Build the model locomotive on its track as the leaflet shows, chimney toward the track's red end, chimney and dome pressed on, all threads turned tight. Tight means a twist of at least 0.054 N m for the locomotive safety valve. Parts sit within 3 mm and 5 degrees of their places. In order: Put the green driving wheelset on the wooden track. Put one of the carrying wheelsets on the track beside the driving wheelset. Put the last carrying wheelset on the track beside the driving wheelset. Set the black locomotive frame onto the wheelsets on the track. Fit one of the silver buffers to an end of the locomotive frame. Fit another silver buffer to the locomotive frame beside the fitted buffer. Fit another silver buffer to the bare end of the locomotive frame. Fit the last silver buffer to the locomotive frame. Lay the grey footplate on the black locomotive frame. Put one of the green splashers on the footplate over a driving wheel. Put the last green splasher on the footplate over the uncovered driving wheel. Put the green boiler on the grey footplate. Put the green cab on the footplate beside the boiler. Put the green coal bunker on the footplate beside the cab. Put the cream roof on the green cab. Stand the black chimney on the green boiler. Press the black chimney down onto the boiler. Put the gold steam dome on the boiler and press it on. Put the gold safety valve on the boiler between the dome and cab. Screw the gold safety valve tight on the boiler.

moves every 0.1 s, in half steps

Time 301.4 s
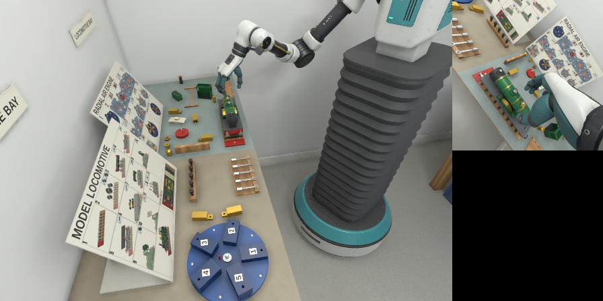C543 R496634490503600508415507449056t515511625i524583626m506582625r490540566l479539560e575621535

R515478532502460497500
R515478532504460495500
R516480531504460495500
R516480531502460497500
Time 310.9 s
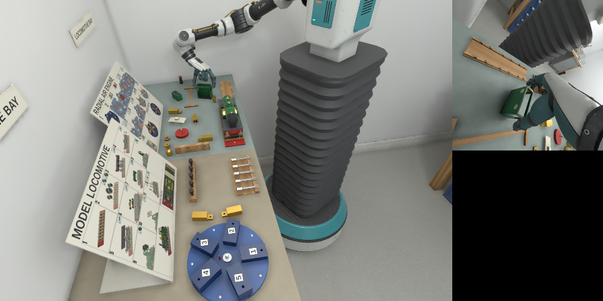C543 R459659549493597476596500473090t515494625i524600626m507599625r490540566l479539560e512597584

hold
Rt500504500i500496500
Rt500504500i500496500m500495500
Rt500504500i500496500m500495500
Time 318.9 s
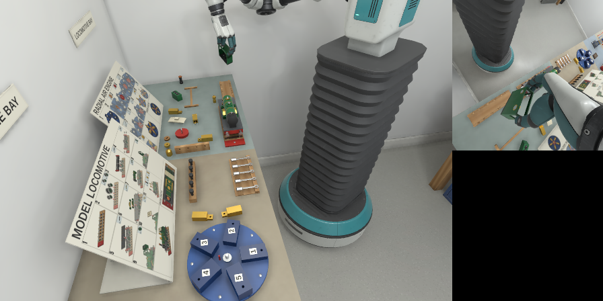C543 R491611540483593532549536421068t516505625i524589626m506588626r489543556l478542551e542582589

R486516460502538514500
R487516464500536513500
R491516470501532511500
R492514475501528508500
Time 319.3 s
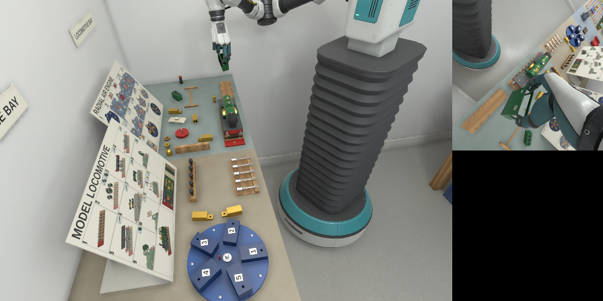C543 R488615533484592536524539411068t515505624i524588626m506588625r489543556l478542551e542591583

R493514477501526508500
R492514475500528510500
R493516474498532512500
R492516471498536512500
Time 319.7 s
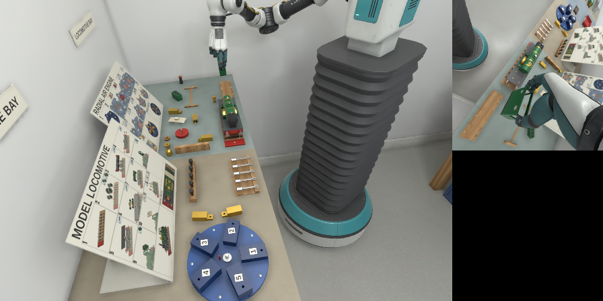C543 R486619529486591539503540408068t515505624i524588626m506588625r489543556l478542551e543598578

R494516469497538510500t502522499
R495514468497540510500
R497512472497538510500
R497510475497534510500
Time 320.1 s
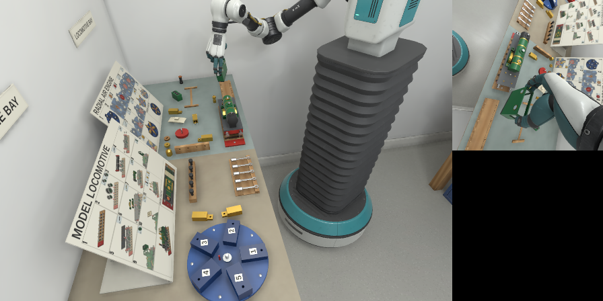C543 R484623523491591540475537410068t516505625i524588626m506588625r489543556l478542551e546607569

R499508479495532509500
R500506477495530509500
R502508478494532511500
R503510477496536512500
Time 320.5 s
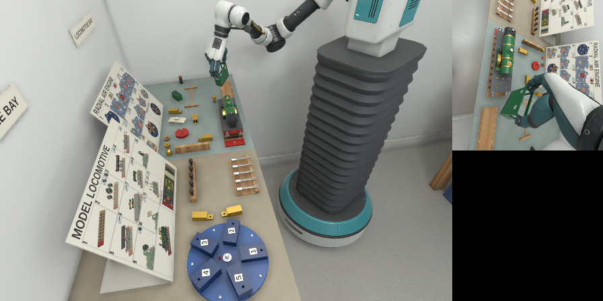C543 R484625519494592538453531417068t516505625i524588626m506588625r489543556l478542551e549614562

R505512478496538512500
R506512479494538511500
R508514481494536511500t499522499
R508514481494536511500
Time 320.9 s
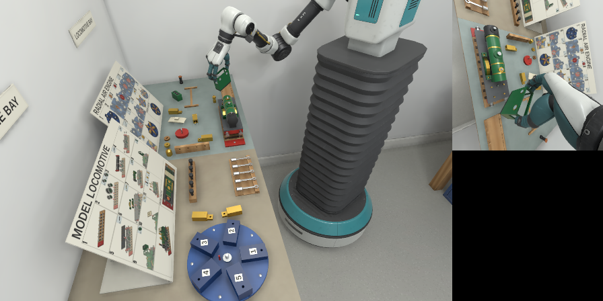C543 R484629515497594535431523431068t516505625i524588626m506588625r489543556l478542551e555621553

R509516482493538512500
R510516485494538513500
R512516484494538513500
R512516484494538511500
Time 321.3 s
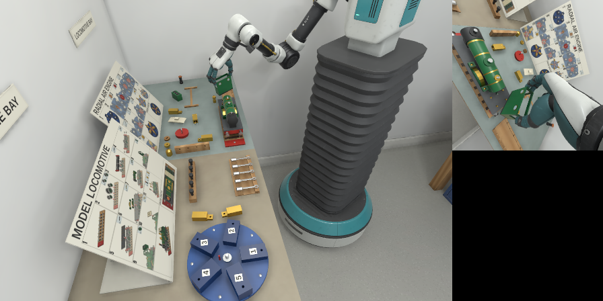C543 R486633511497595531414513452068t515505625i524588626m506588625r489543556l478542551e562628544

R512516484493538512500
R511516486494536513500
R513516487496534512500
R512514489495530509500
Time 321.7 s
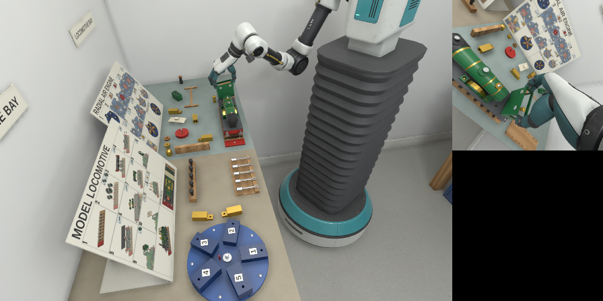C543 R488638508497596527403504475068t515505625i524588626m506588625r489543556l478542551e571632535

R507510491497522508500
R505508494496514505500
R505502497
R504498498500502500500
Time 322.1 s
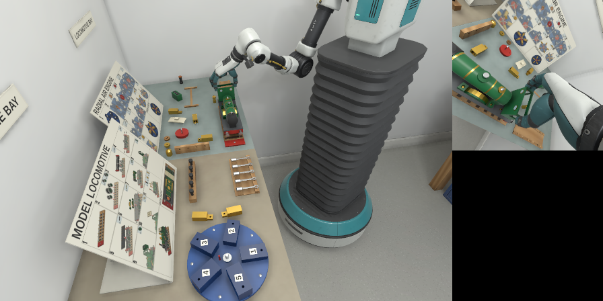C543 R489640507497597525401500486068t515504625i524588626m506588625r489543556l478542551e574633532

hold
Rt501523499
hold
hold
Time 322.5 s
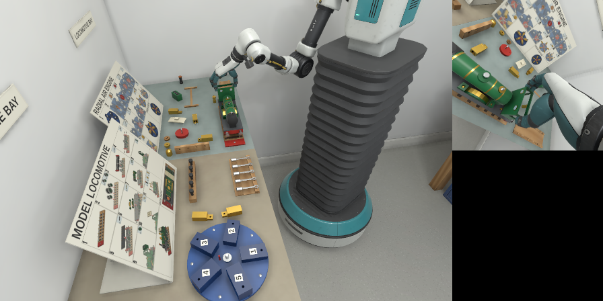C543 R489640507497597525401501486068t515505625i524588626m506588625r489543556l478542551e574633531

hold
hold
hold
R504496498499500502500
R504498495496502502500
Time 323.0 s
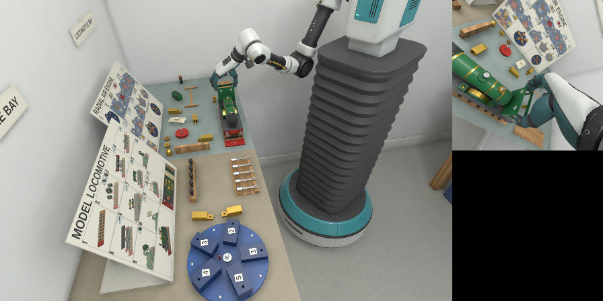C543 R489640507497597525401500486068t515505625i524588626m506588625r489543556l478542551e574633531

R505500494494502501500
R503500492493500499500
R503502492494500501500
R504504495494500501500
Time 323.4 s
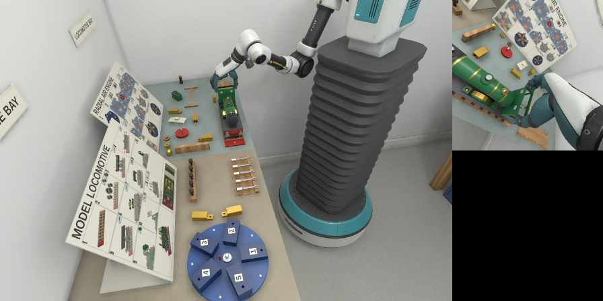C543 R489642506497598521401499487068t515505625i524588626m506588625r489543556l478542551e575633532

R504506495
R502504497
R502504497
R503504500
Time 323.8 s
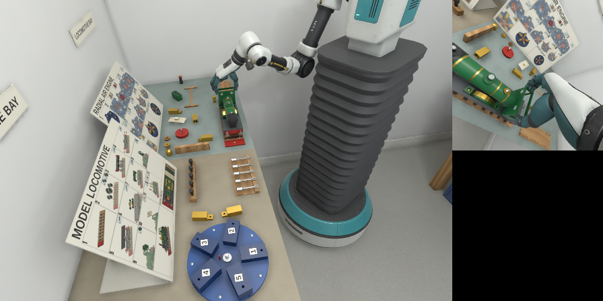C543 R489644505497598519401499487068t515505625i524588626m506588625r489543556l478542551e576634533

R503502500
hold
Rt502523499
R503496500
hold
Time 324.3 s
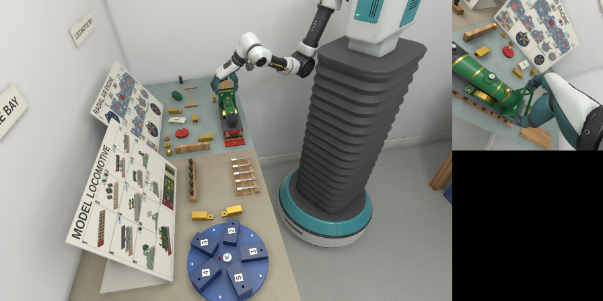C543 R489644505497598519401499487068t515505625i524588626m506588625r489543556l478542551e576634533

hold
hold
hold
hold
R503498500
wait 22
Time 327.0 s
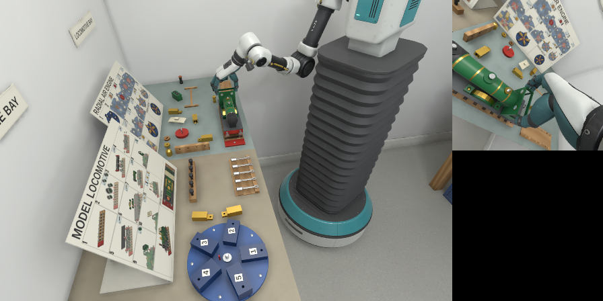C543 R489644505497598519401500487068t516505625i524588626m506588625r489543556l478542551e576634533

hold
Rt500523499
hold
hold
hold
R503496500
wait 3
R503498500t500514500i499493500m500493500
Rt500502500i500499500m500499500
Rt500498500i500502500m500502500
Rt500496500i500504500m500504500
Rt500492500i500508500m500509500r500499501l500499501
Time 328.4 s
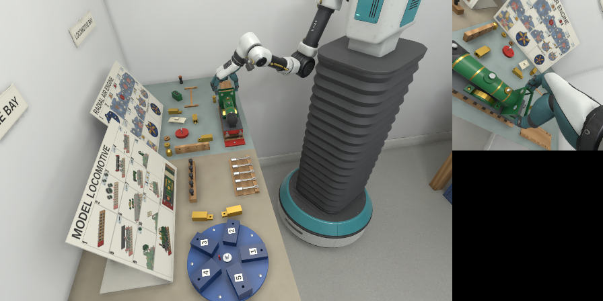C543 R489644505497598519401499487073t515502625i524591626m507591625r489543556l478542551e576634534

Rt500491500i500509500m500510500r500500503l501497503
Rt500495500m500507500r500498506l501498505
Ri500502500m500502500r500499503l501499503
Rr501497504l500501504
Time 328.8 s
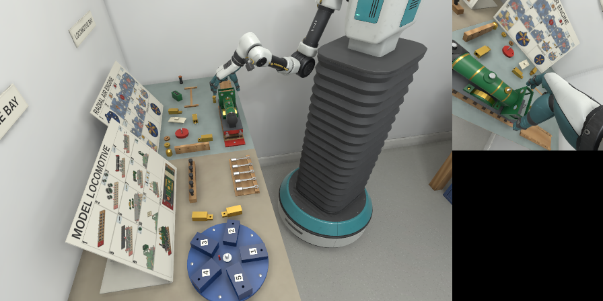C543 R489644506497598519401499487090t515495625i524600626m507600626r490541561l478540555e577634534

Rr500498504l501499504
R501490498
R501474498r500500502l501499503
R498462499499502502500r500501501
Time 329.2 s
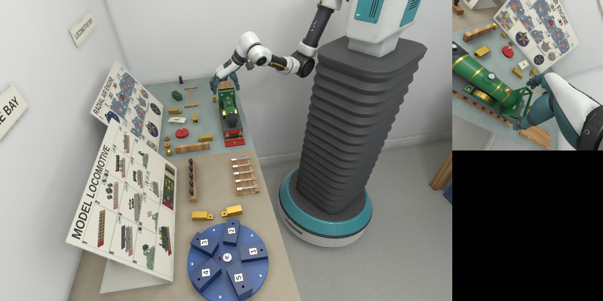C543 R489643506497598519401499487089t515495625i524599626m507599626r490539565l479539559e576633533

R492464501499506502500r500501501
R482474506496510502500
R471484510493516502500
R460488514490522503500
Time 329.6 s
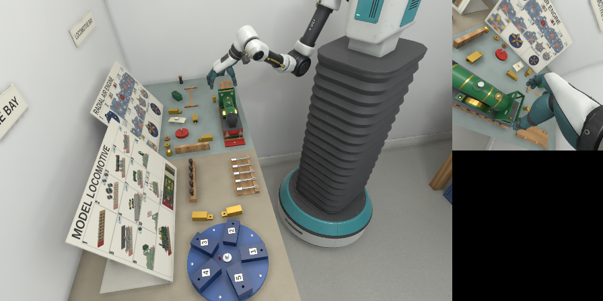C543 R486638507497599517400498494089t515495625i524599626m507599626r490540566l479539560e571632533

R451490517488528503500
R444488519486532504500
R443488521486532504500
R445486518486532504500
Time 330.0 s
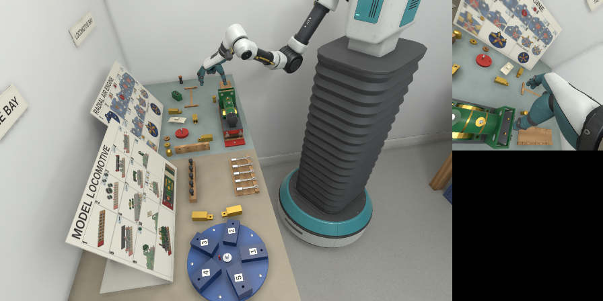C543 R474636510498600508401496515089t515495625i524599626m507599626r490540566l479539560e562627536

R453488517488528506500
R462490513491522505500
R474492510493516502500
R485492506496510502500
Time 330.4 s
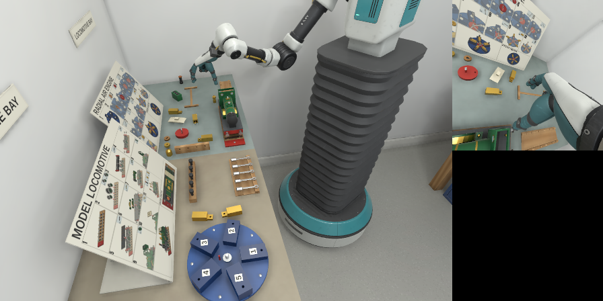C543 R466635513496600501405496531089t515495625i524599626m507599626r490540566l479539560e555624536

R495494503
hold
hold
hold
hold
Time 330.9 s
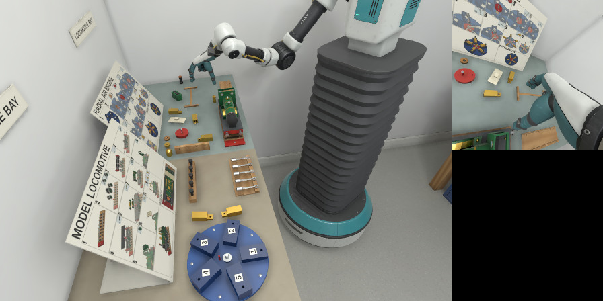C543 R465635513496600501406496533089t515495625i524599626m507599626r490540566l479539560e555623536

B501498500
B504488500
B510473500
B515460500
